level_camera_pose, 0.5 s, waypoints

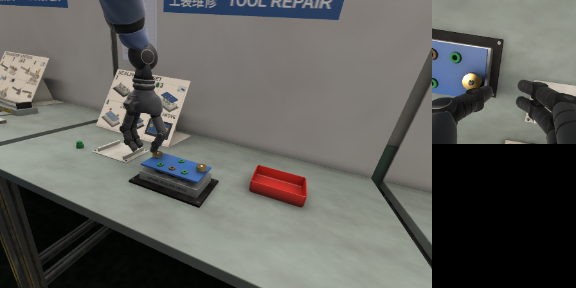R -196 270 596, 1 100 0, -96 1 29, 39, tips 0 -30 176, 15 32 178, -15 32 178. Base. Camera 351, 4 37 93, 99 -11 0
R451567399501600500404501529039t500500500i500500500m500500500 B500500500

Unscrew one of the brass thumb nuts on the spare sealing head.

R454567388500600500404500529046t500493501
